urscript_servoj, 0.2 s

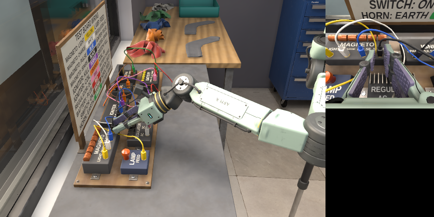R joints -71 89 88 113 135 53 -56, 872 117 76, 84 0 -55, 0 -100 -1, 18. Torso joints 605. Base. Camera 697 854 594, 5 -85 -52, -100 -4 -2
servoj([-1.2440, 1.5495, 1.5383, 1.9733, 2.3547, 0.9259, -0.9793])
rq_move(217)
set_torso([0.605])
set_base([0.000, 0.000, 0.0000])

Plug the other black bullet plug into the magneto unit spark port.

servoj([-1.2525, 1.5552, 1.5318, 1.9868, 2.3479, 0.9321, -0.9808])
